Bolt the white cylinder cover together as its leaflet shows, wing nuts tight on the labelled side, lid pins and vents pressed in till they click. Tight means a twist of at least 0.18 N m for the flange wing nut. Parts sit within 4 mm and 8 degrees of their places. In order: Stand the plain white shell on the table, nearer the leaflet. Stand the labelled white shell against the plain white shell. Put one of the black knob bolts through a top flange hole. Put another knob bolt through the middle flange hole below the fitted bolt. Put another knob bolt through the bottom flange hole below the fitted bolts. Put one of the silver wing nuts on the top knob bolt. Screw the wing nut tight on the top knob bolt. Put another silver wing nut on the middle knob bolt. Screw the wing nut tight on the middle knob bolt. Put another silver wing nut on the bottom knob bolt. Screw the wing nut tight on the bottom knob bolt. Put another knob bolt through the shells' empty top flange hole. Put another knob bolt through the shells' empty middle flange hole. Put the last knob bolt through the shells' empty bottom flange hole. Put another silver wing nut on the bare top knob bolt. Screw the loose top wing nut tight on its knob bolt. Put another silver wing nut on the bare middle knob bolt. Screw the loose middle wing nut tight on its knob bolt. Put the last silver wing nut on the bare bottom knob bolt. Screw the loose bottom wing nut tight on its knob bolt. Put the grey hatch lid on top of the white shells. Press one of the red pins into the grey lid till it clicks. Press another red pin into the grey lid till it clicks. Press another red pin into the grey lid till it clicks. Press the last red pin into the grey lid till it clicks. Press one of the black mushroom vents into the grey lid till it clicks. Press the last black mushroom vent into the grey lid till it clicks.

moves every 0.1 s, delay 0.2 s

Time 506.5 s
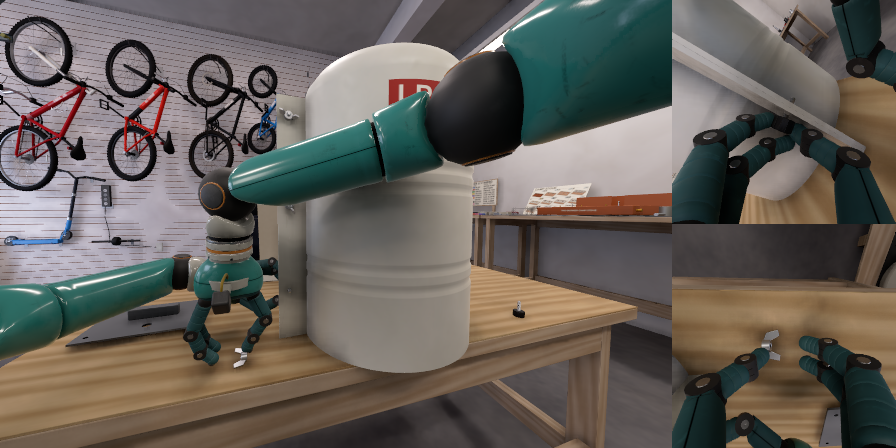C503 R459554332491599515407497464030t500476645i512523647m488523647e534479302 L476541357598512486483586451003t500514645i512483646m488504642e409528291 E506503

R507503503
R505500501
R504497501
R504495502
R503493502
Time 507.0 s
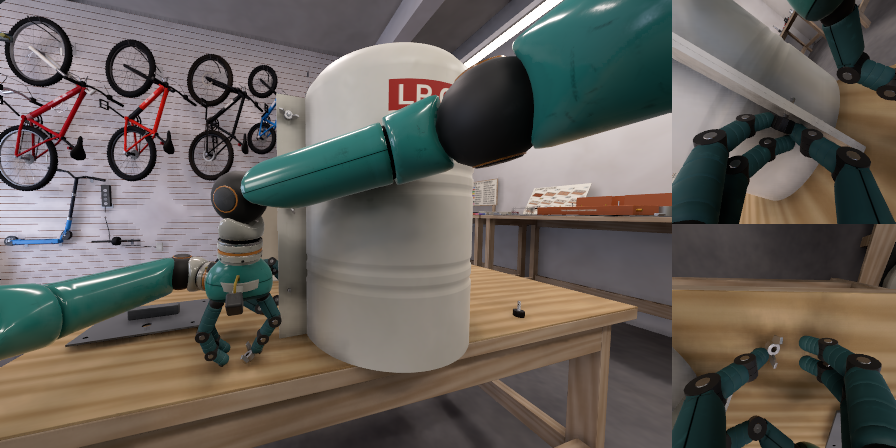C503 R462554333491599514407497464031t500475646i512523647m488523647e537479303 L476541357598512486483585451003t500514645i512483646m488504642e409528291 E506503

R501490500
R499488499
R497487499
R497487499
R498492499
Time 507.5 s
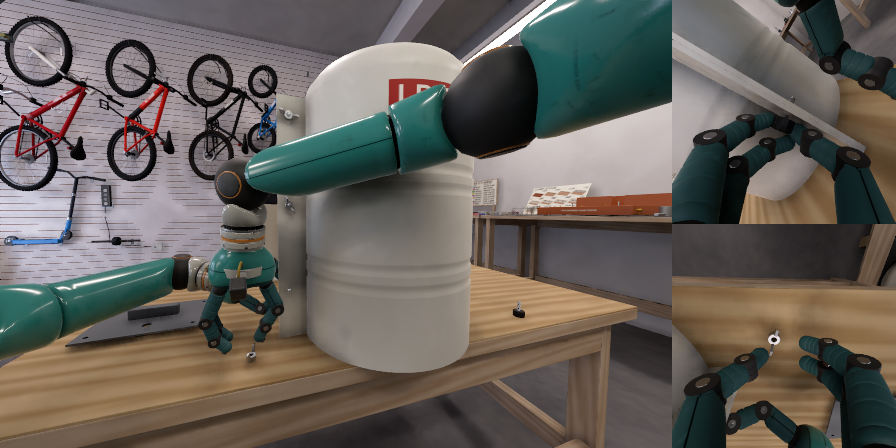C503 R463549333491599515407497464031t500475646i512523647m488523647e539477304 L476541357598512486483586451003t500514645i512483646m488504642e409528291 E506503

hold
hold
R499500502498504500500t500504500i500496500m500496500
R500500503496510499500t500504499i500497499m500497499e491499498
R504503503493516497500t500504500i500496500m500496500
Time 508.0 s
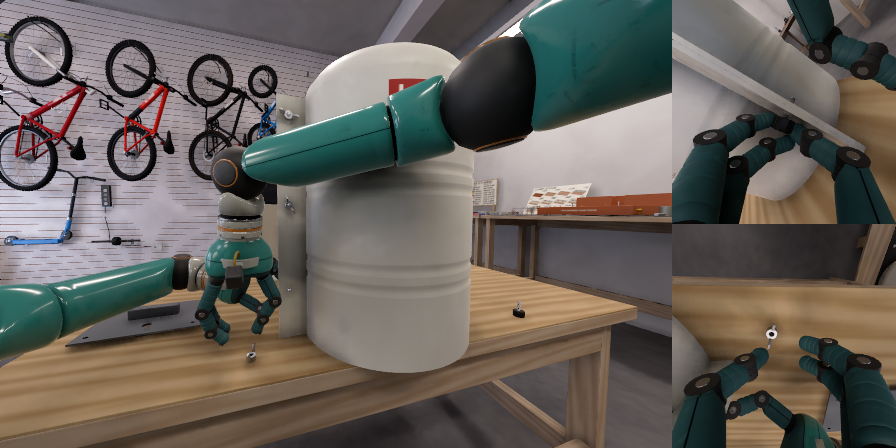C503 R462547333491599514406497465030t500476646i512523647m488523647e538475304 L476541357598512486483586451003t500514645i512483646m488504642e409528291 E506503

R509505503491519496500t500503499i500497499m500497499
R511506502491516497500t500500501i500499500m500501500
R510506500493511497500t500500501m500499500
R506504500497505498500t500499500m500500501
hold
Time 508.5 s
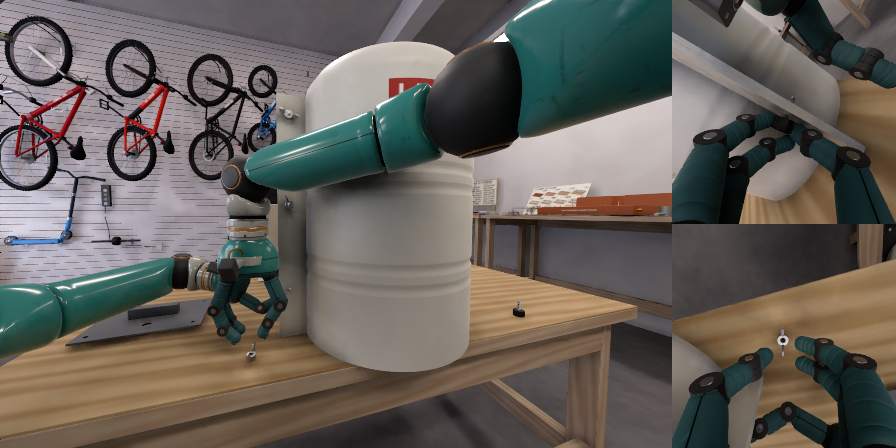C503 R466549334499600501400499493022t500480646i512519646m488519646e534477302 L476541357598512486483585451003t500514645i512483646m488504642e409528291 E506503

R500500500500500500500t500500499
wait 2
R499503500
R497507501
R497513501
R498516501
